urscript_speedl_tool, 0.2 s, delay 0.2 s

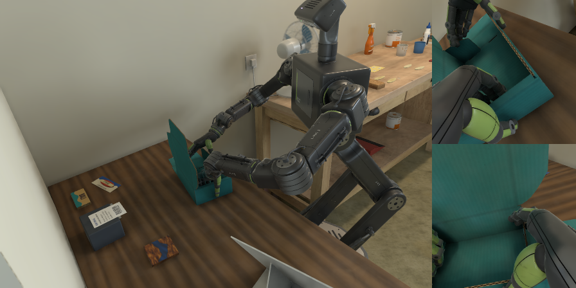R -127 710 1120, -3 66 -75, -100 -7 -3, 96, tips -7 -5 120, 21 118 117, 6 120 117, -14 122 112, -29 115 94. L -77 748 957, 1 100 0, 37 0 -93, 28, tips 15 -26 125, 21 -69 125, 4 -68 126, -13 -66 121, -28 -64 109. Base. Camera 778, -5 49 87, 100 10 0

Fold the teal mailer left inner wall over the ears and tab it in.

speedl(in_tool([0.002, 0.017, 0.002, -0.08, 0.04, -0.04]), a=5) # right
rq_move(0) # right
set_thumb([0.005, 0.000, -0.001]) # right
set_index([0.000, -0.010, 0.005]) # right
set_middle([0.000, 0.000, 0.000]) # right
set_ring([-0.001, -0.005, -0.002]) # right
set_little([0.000, -0.010, 0.005]) # right
speedl(in_tool([0.000, 0.000, 0.000, 0.00, 0.00, 0.00]), a=5) # left
rq_move(187) # left
set_thumb([0.000, 0.000, 0.000]) # left
set_index([0.000, 0.000, 0.000]) # left
set_middle([0.000, 0.000, 0.000]) # left
set_ring([0.000, 0.000, 0.000]) # left
set_little([0.000, 0.000, 0.000]) # left
set_base([0.000, 0.000, 0.00])
